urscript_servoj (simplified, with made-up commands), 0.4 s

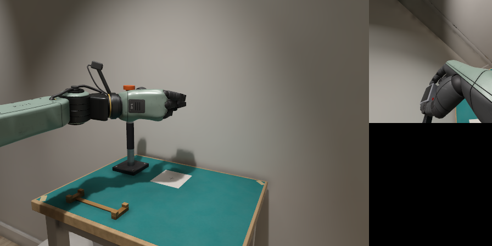R joints -3 -4 97 -83 -41 171, 662 -108 263, 100 -1 -4, -1 -100 0, 33, tips 20 21 148, 20 92 150, 8 54 76, -13 52 67. Torso joints 743. Camera 36 -457 347, 88 42 -22, 44 -90 3
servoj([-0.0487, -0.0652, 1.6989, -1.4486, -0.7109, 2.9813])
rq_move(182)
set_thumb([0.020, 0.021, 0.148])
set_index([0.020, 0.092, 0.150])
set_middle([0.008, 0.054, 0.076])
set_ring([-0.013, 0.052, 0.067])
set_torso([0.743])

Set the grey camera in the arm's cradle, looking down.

servoj([-0.0489, -0.0654, 1.7009, -1.4438, -0.7118, 2.9765])
rq_move(164)
set_thumb([0.020, 0.014, 0.149])
set_index([0.020, 0.098, 0.150])
set_middle([0.008, 0.054, 0.078])
set_ring([-0.013, 0.051, 0.069])
